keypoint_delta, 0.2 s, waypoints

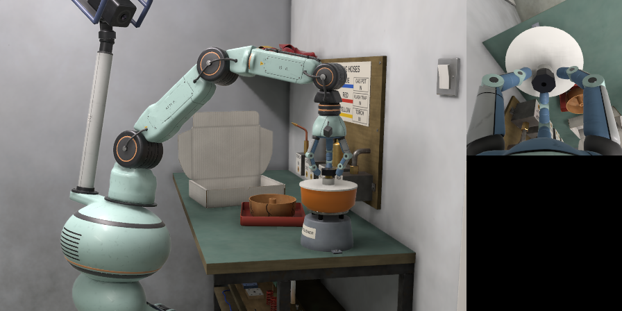R 260 268 1560, 1 100 1, -75 0 66, 48, tips 0 -32 147, 27 16 146, -28 16 147. Base. Camera 477, 0 15 99, 100 0 0

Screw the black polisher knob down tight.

R500500500483500515517500485t500512500i490494500m510494500 B500500500
